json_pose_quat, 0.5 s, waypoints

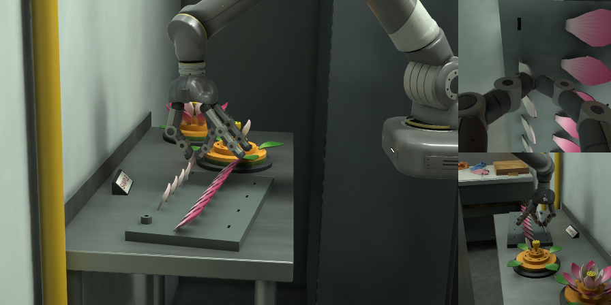R 612 38 93, -4 1 -100, -98 20 5, 0, tips 0 -14 176, 30 117 163, 0 10 178, -30 114 166. Base. Camera 497 1747 527, 2 -97 -25, -100 -3 2
{"arm": {"position": [0.612, 0.038, 0.093], "rotation": [0.013, 0.631, -0.775, -0.019], "gripper": 0.000, "thumb": [0.000, -0.014, 0.176], "index": [0.030, 0.117, 0.163], "middle": [0.000, 0.010, 0.178], "ring": [-0.030, 0.114, 0.166]}, "base": [0.000, 0.000, 0.000]}

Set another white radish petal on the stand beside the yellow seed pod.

{"arm": {"position": [0.575, -0.031, 0.169], "rotation": [0.015, 0.689, -0.724, -0.018], "thumb": [0.000, -0.009, 0.174], "index": [0.030, 0.111, 0.168], "middle": [0.000, 0.003, 0.176], "ring": [-0.030, 0.115, 0.165]}, "base": [0.000, 0.000, -0.001]}
